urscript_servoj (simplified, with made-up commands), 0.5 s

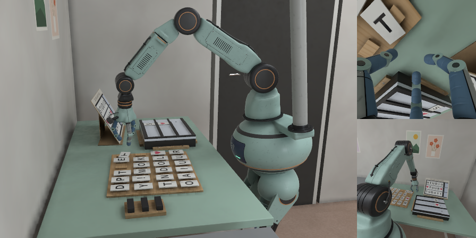R joints 9 42 92 -14 39 79, 530 -135 67, 1 -18 -98, 22 -96 17, 46, tips 0 -45 146, 21 12 147, -21 12 147. Torso joints 290. Base. Camera 612 1329 541, -20 -94 -26, -98 21 0
servoj([0.1653, 0.7292, 1.5991, -0.2472, 0.6724, 1.3813])
rq_move(172)
set_thumb([0.000, -0.045, 0.146])
set_index([0.021, 0.012, 0.147])
set_middle([-0.021, 0.012, 0.147])
set_torso([0.290])
set_base([0.000, 0.000, 0.0000])

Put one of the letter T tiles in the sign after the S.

servoj([0.1486, 0.7296, 1.5918, -0.1493, 0.6576, 0.9599])
rq_move(171)
set_thumb([0.000, -0.046, 0.147])
set_base([0.000, 0.000, 0.0001])
